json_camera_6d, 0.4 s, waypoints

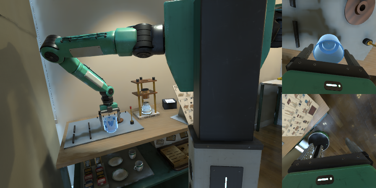R 688 -273 924, 7 97 22, 98 -4 -17, 110. L -205 184 984, 7 97 22, 92 -15 36, 106. Base. Camera 461, -7 -97 -22
{"right": {"position": [0.688, -0.273, 0.924], "rotation": [0.156, -0.228, 0.961, 0.985, -0.037, -0.169], "gripper": 0.110}, "left": {"position": [-0.205, 0.184, 0.984], "rotation": [-0.380, -0.177, 0.908, 0.922, -0.147, 0.357], "gripper": 0.106}, "base": [0.000, 0.000, 0.000]}

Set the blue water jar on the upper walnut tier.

{"right": {"position": [0.687, -0.272, 0.924], "rotation": [0.156, -0.229, 0.961, 0.985, -0.036, -0.169], "gripper": 0.110}, "left": {"position": [-0.206, 0.183, 0.984], "rotation": [-0.379, -0.171, 0.909, 0.922, -0.151, 0.356], "gripper": 0.080}, "base": [0.000, 0.000, 0.000]}
